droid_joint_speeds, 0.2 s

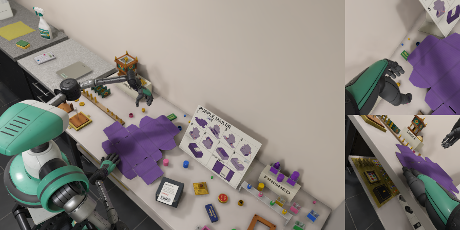R joints 30 45 -77 131 -4 -55 52, 315 19 816, 19 15 -97, 74 63 24, 30, tips 55 104 74, 27 144 97, 5 154 101, -17 145 98, -40 120 89. L joints 100 26 -88 55 84 -72 18, 666 169 1043, -21 4 -98, -96 19 22, 58, tips 15 -11 124, 21 -84 125, 4 -84 125, -13 -84 122, -27 -83 111. Torso joints 279. Base. Camera -49 -924 2267, 47 53 -71, 79 -62 5

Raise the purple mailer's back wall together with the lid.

[0.00, 0.00, 0.00, -0.01, 0.01, 0.00, 0.00, 0.70, 0.000, 0.000, 0.000, 0.000, 0.000, 0.000, 0.000, 0.000, 0.000, 0.000, 0.000, 0.000, 0.000, 0.000, 0.000, -0.20, -0.09, -0.01, -0.16, -0.10, 0.25, -0.05, 0.39, 0.000, 0.000, 0.000, 0.000, 0.000, 0.000, 0.000, 0.000, 0.000, 0.000, 0.000, 0.000, 0.000, 0.000, 0.000, 0.000, 0.000, 0.000, 0.00]
